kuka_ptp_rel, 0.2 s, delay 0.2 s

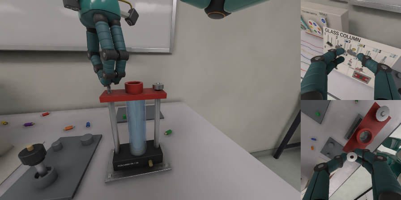R joints 92 60 -59 117 99 -98 -109, 400 -139 1028, 2 1 -100, -99 -11 -2, 15, tips 0 -16 145, 12 16 146, -12 17 147. L joints 91 91 -74 119 53 -44 152, 588 285 1103, 83 -15 -53, -18 -98 0, 31, tips 0 25 145, 12 -24 147, -12 -23 146. Torso joints 469. Base. Head -42 21. Camera 177 -62 1058, 70 -62 -36, -67 -75 0

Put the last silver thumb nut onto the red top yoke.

R: PTP_REL {A1 -0.66, A2 0.02, A3 -0.29, A4 0.43, A5 -0.70, A6 0.49, A7 0.11}
R: GRIP(0.8)
L: PTP_REL {A1 0.00, A2 0.03, A3 0.01, A4 0.06, A5 -0.01, A6 -0.02, A7 0.03}
L: GRIP(31.3)
